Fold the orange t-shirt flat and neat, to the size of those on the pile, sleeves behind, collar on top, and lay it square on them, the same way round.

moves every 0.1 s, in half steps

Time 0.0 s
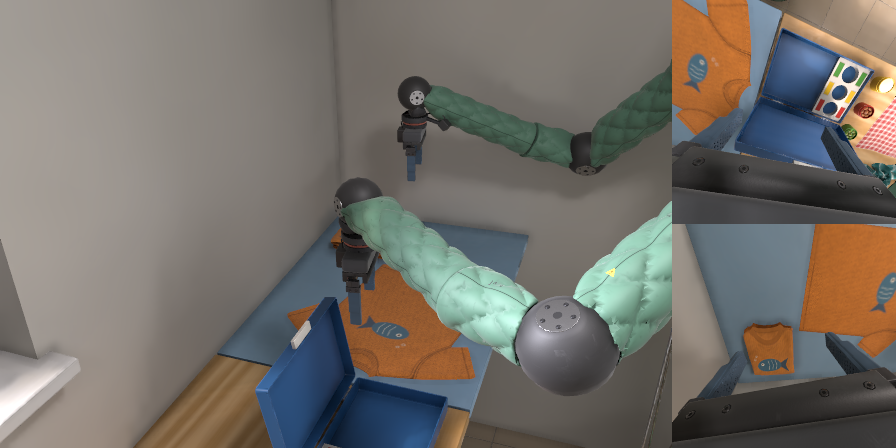C526 R546676688500600500475500403110e665667687 L506678531500600500475500403110e567621419

R502496499 L502498499
B501504500
B502515500
L501498495 B504527499
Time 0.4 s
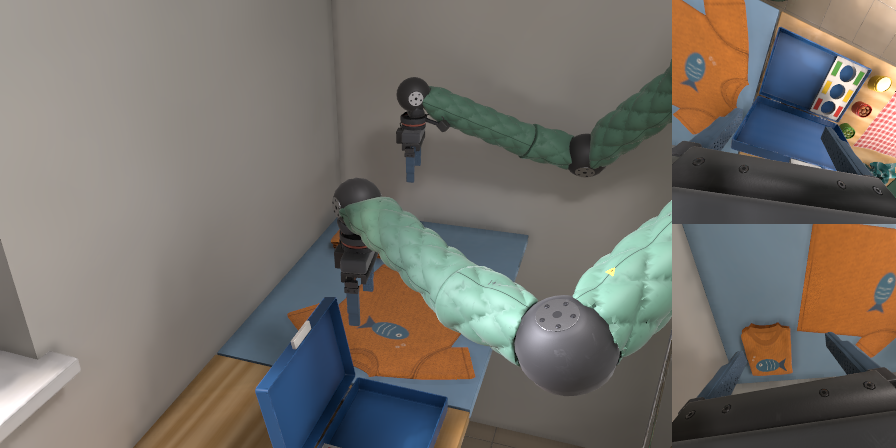C526 R545676686500600499475499403110e663667684 L504678528500600499475499403110e566621417

B507538499
B508544500
B507545500
B507542500
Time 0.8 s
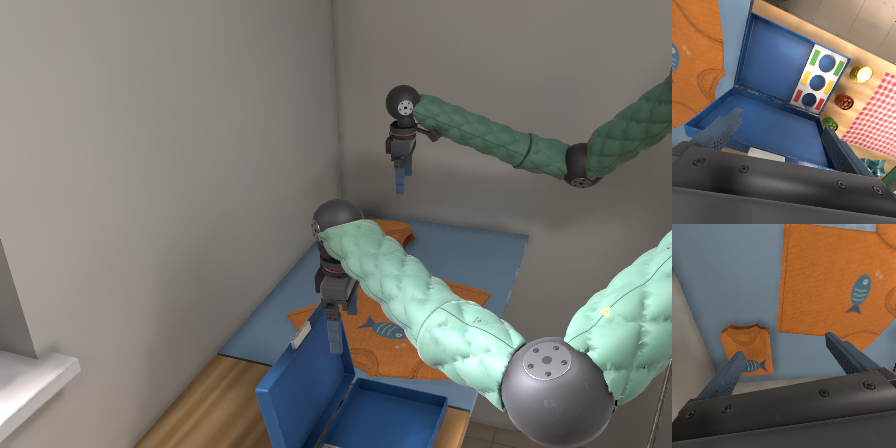C526 R536675666500600500475500403110e655667667 L495679508500600500475500403110e559621400

B506532499
B503520500
hold
R508500509
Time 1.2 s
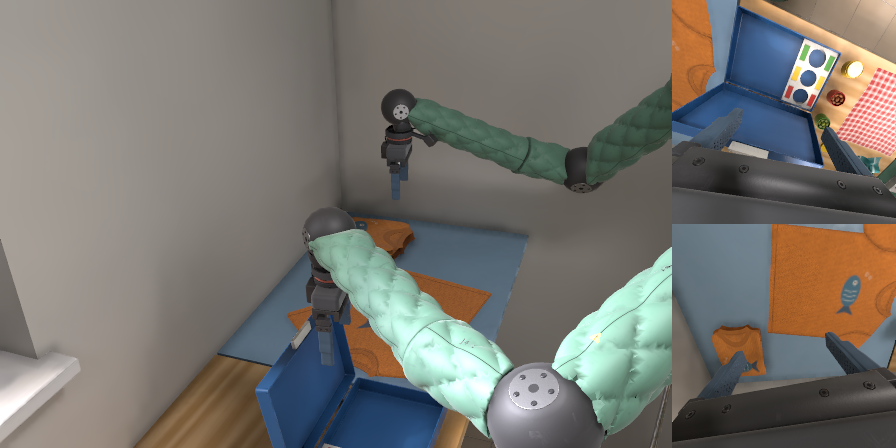C526 R534676661500600500475500403110e653667659 L493678503500600500475500403110e554621392

hold
hold
hold
hold
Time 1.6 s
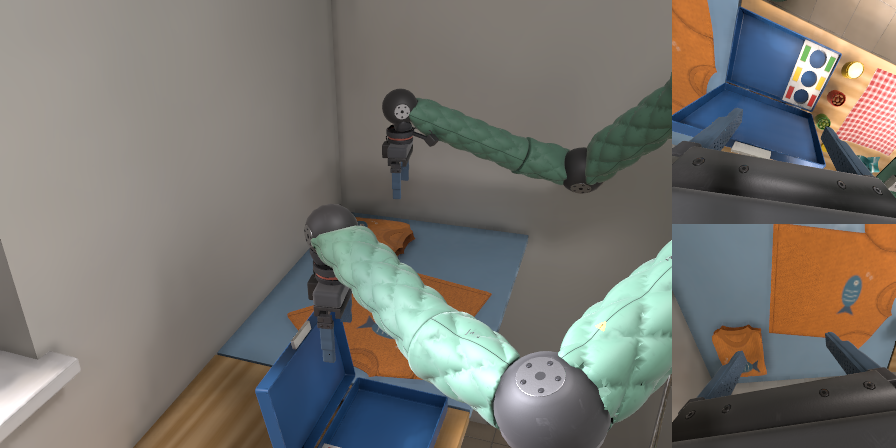C526 R534676661500600500475500403110e652667659 L493678503500600500475500403110e555621392

hold
hold
hold
hold
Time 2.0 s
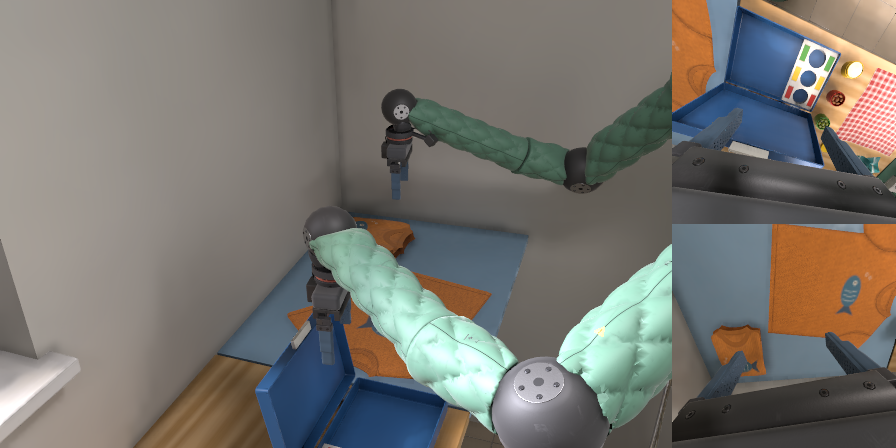C526 R534676660500600500475500403110e652667659 L493678503500600500475500403110e555621392

R504500500500498500500
R507506496500494500500
R511518491500488500500e500510488
R518530487500480500500e507520481
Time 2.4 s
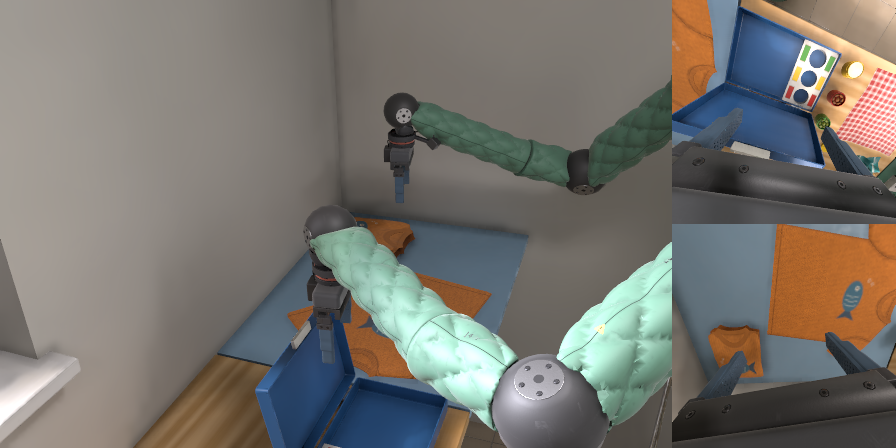C526 R536679660500600500482500402110e654668659 L493678503500600500475500403110e555621392

R527540483500470500500e517526478
R535550484500464500500e526528477
R540558481500460500500e532532476
R546564479498456501500e540536473
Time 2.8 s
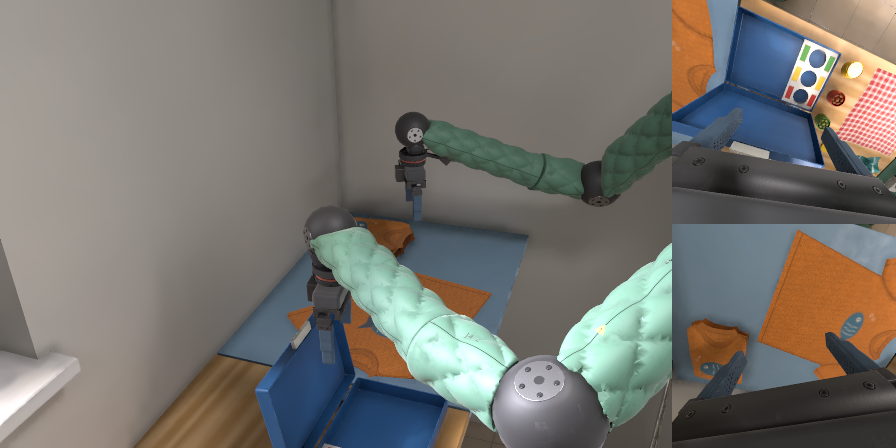C526 R543691656500600500511500401110e662675654 L493678503500600500475500403110e555621392

R552568478498452501500e545536470
R554566477500450500500e547534469
R557566475500450500500e550534467
R559564478500450500500e551530469
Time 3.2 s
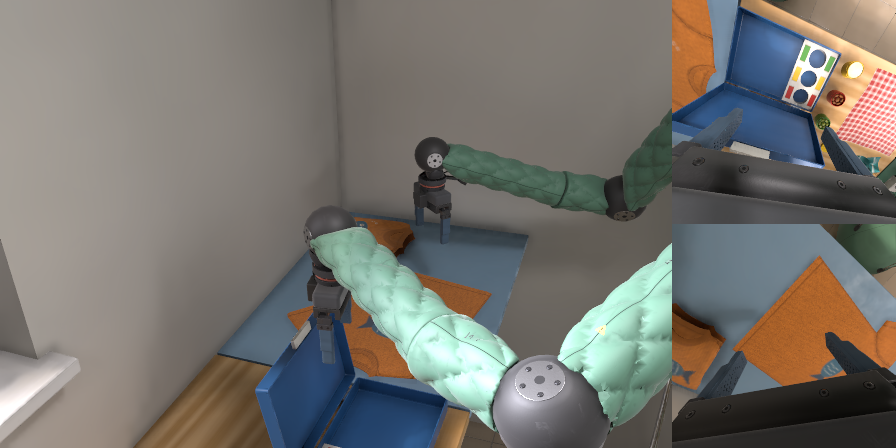C526 R555706651500600499547499412110e676683648 L493678503500600500475500403110e555621392

R559560478501452502500e553528468
R558554479501454502500e550524470
R554548481502458499500e544520473
R549540484502464499500e537516476
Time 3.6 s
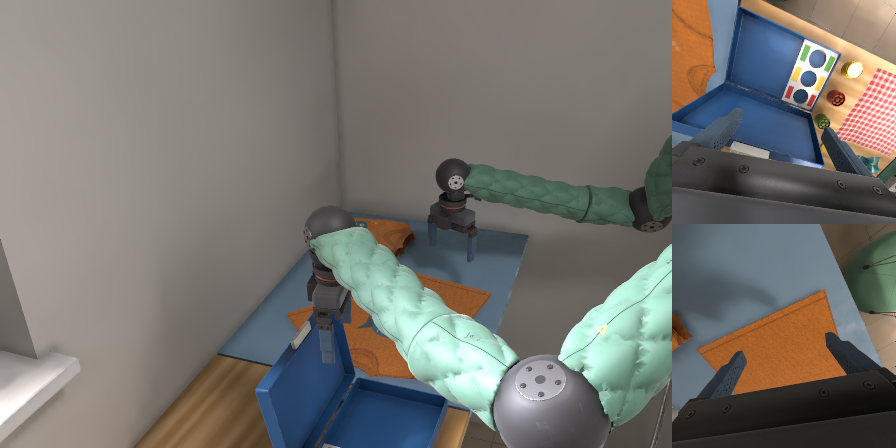C526 R567718646500600500574500432110e690689641 L493678503500600500475500403110e555621392

R542530489500470500500e530512480 L502498499
R534524491500476500500e521508485
R524516493500484500500e510506489
R513508494500492500500e499504494
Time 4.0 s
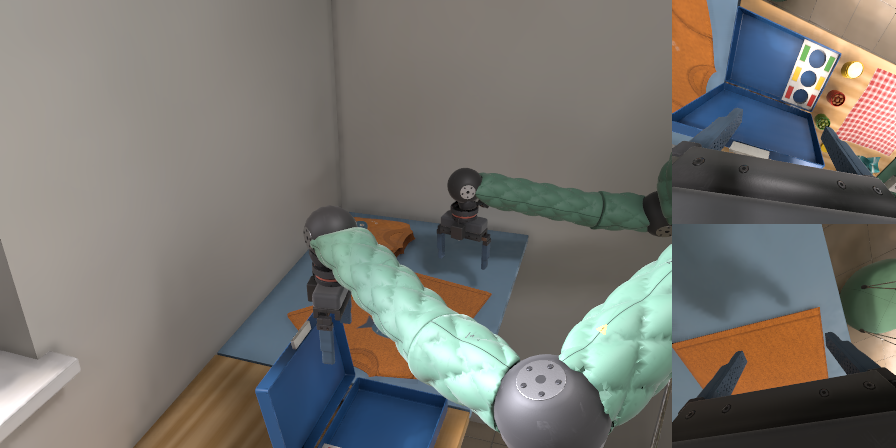C526 R573723645500600500583500445110e698691638 L493678503500600500475500403110e555621392

Re489502497
hold
hold
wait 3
R503494498
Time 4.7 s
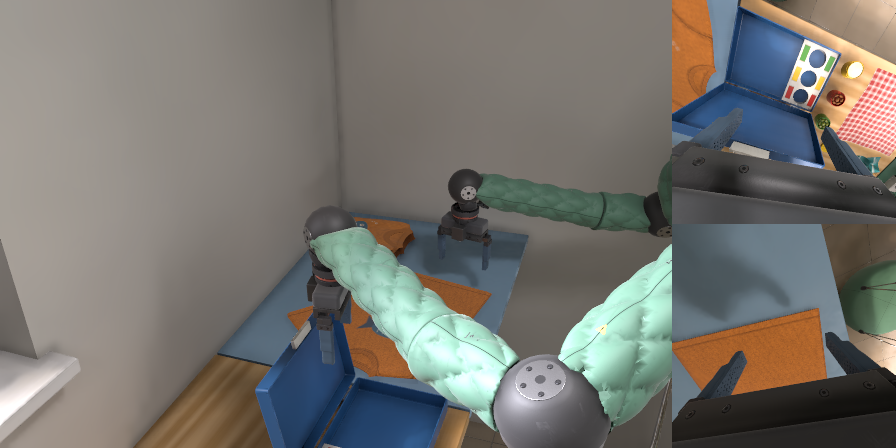C526 R574724644500600500584500445110e698691638 L493678503500600500475500403110e554621392

hold
hold
L503498501
L506498506500496500500
R503500501500500500497 L511500514500494500497
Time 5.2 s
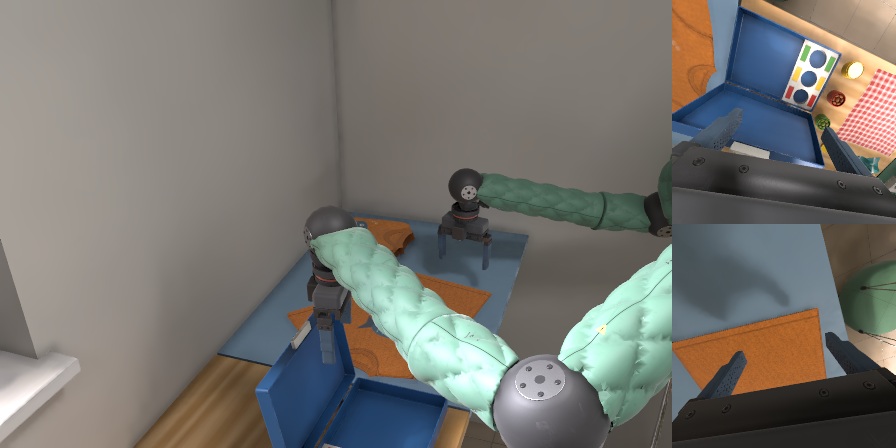C526 R574723644500600500584500445110e698691638 L494678504500600500476500403110e554621392

R503502501 L518502526501490502500
R502502499 L523506538501484502493
R502504499500500500497 L529510548500478500500
R502506499500500500492 L534512556500476500496
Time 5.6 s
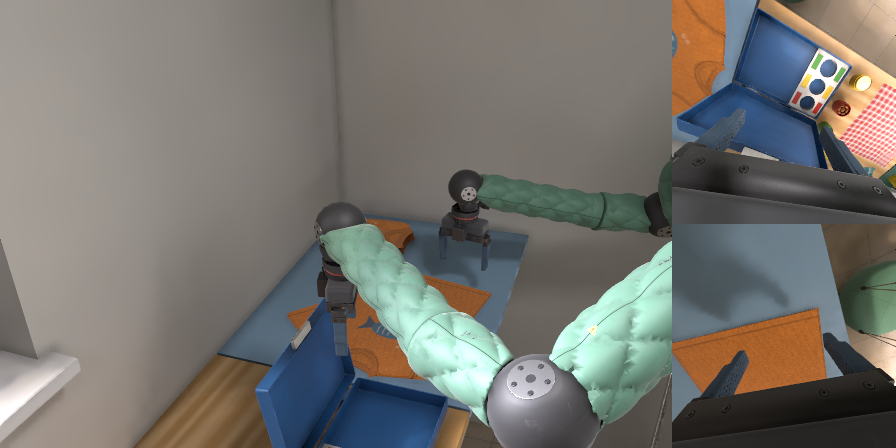C526 R574724644500600500584500445104e699691638 L498680511500600500487500401103e553624397

R503508501 L536512563500474500500
R503508501500500500495 L537514564500472500495
R502510499 L537516564500470500500
R502510499500500500495 L537518564500470500496
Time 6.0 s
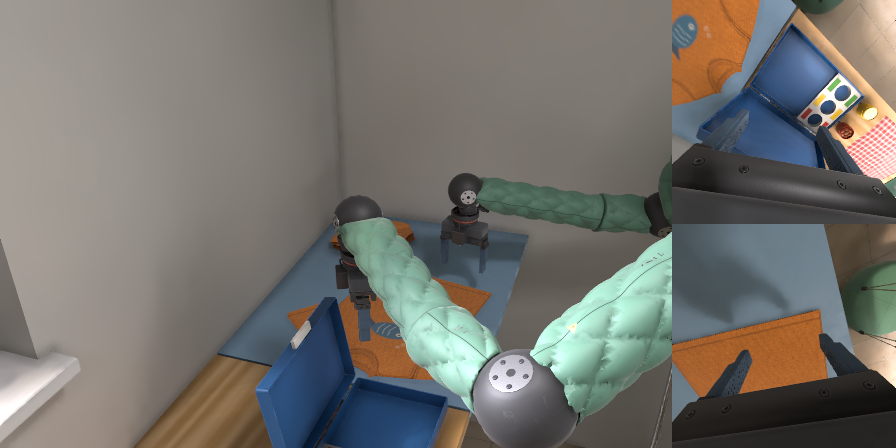C526 R574727644500600500584500445094e699691637 L506684525500600500509500400094e552630407

R502510499 L532520560500472500500
R502510499501500502494 L530522557500472500495
R501512497 L528526553500472500500e502540557
R501512497500500500494 L525534553501470502493
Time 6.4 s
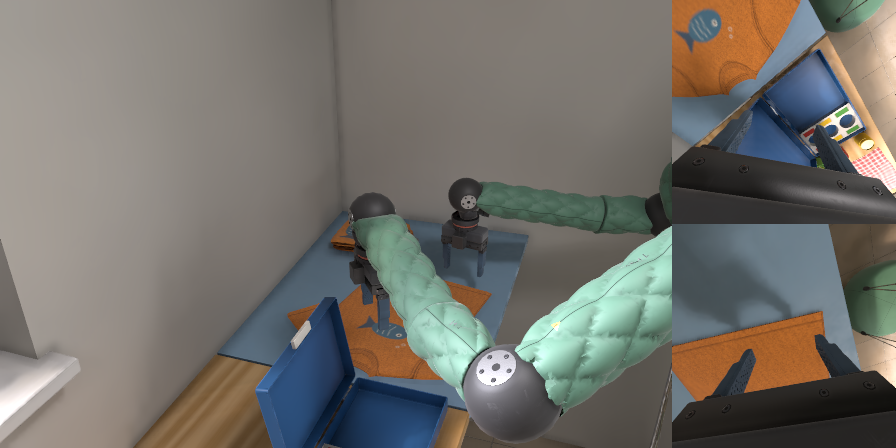C526 R574730644500600500584500445083e700691637 L512690539500600499530499405085e551638419

R501512497 L525544557501470502500
R502512499500500500494 L526552559500468500493
R502512499 L525562557500466500500
R501512497500500500495 L523564554501468502494
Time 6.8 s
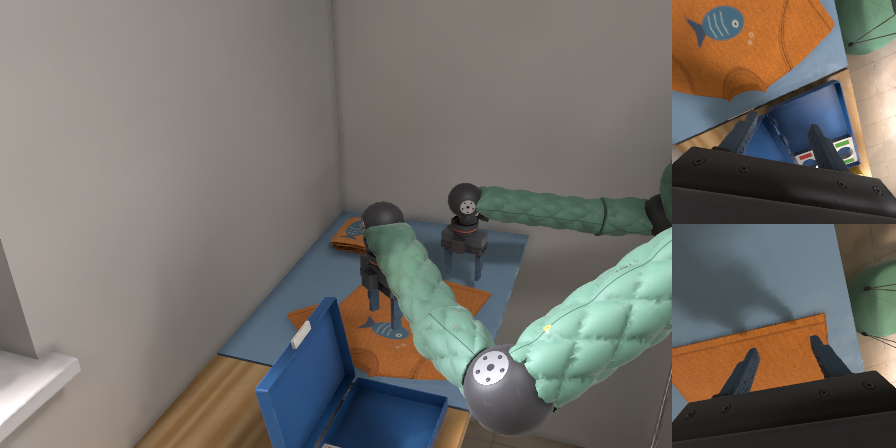C526 R574734645500600500584500445071e700692636 L517701552500600499553499415071e554647431

R502512496 L523566549501470502500
R502510496501500502495 L519564542501470502495e525546557
R501510497 L515562533502474499500
R502510499500500500495 L510558524502478499496
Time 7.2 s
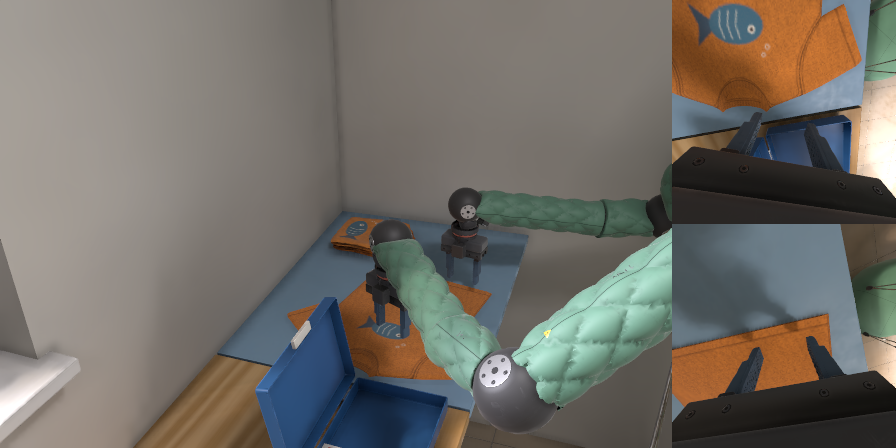C526 R574737644500600500584500445061e700692636 L522716562500600499570499429060e559656441

R503510498 L506556517501482502500
R501508497500500500497e486506492 L506552510501486502497
R501506497 L504554507500486500500
R501504497 L503554505500486500500
